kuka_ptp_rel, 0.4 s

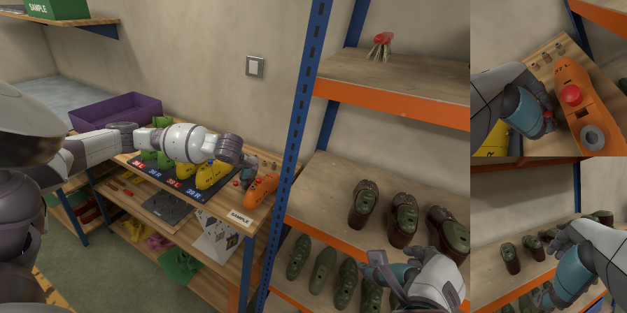R joints 72 80 -36 131 -132 49 -86, 689 -281 1082, 39 58 -72, 90 -38 19, 80, tips 21 8 153, 30 108 155, 6 108 154. L joints 88 52 -62 116 36 -95 80, 734 254 872, 0 1 -100, -89 -46 0, 13, tips 21 -40 153, 30 -73 155, 6 -75 154. Torso joints 390. Base. Camera 268 -335 1514, 47 68 -57, 84 -54 4

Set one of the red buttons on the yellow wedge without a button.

R: PTP_REL {A1 0.03, A2 0.07, A3 0.04, A4 0.03, A5 0.07, A6 -0.02, A7 0.01}
R: GRIP(79.6)
L: PTP_REL {A1 2.24, A2 0.20, A3 0.39, A4 0.66, A5 2.05, A6 -1.71, A7 -0.41}
L: GRIP(0.6)
L: SET_thumb({thumb_x -0.2, thumb_y -3.1, thumb_z -1.2})
L: SET_index({index_x -0.5, index_y 1.6, index_z -0.4})
